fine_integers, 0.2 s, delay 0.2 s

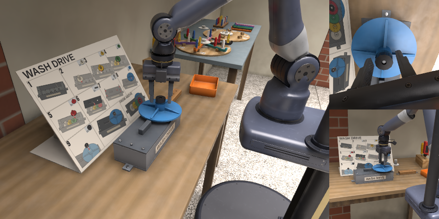R 430 225 124, 0 0 -100, -93 -36 0, 46. Base. Camera 154 855 493, 33 -79 -51, -91 -41 4
43038,22466,12373,25943,-17707,11,4571,0,0,0

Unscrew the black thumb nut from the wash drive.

43048,22482,12445,25935,-17708,6,571,5,-5,0
